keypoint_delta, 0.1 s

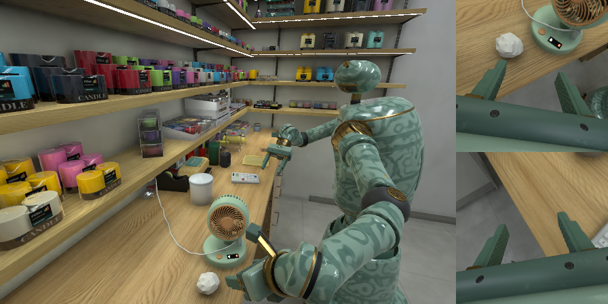R 199 407 919, -48 65 -60, -79 -1 62, 70. L 42 425 381, -41 67 61, 83 0 56, 69. Camera 526, 0 34 94, 100 -1 0

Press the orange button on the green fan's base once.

done
